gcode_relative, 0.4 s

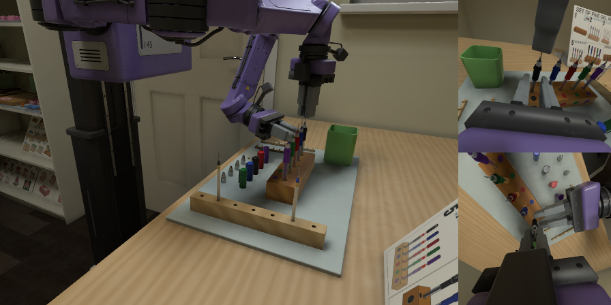R 532 17 166, 0 0 -100, -88 47 0, 12. L 514 23 93, 93 -29 -21, -30 -96 0, 23. Base. Camera 630 -701 333, -36 86 -37, 92 39 2

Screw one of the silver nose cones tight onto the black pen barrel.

T1 G91 G1 X-0.6 Y0.0 Z-10.6 A0.0 B0.0 C0.0 S0.0
T2 G91 G1 X6.2 Y-1.7 Z-0.3
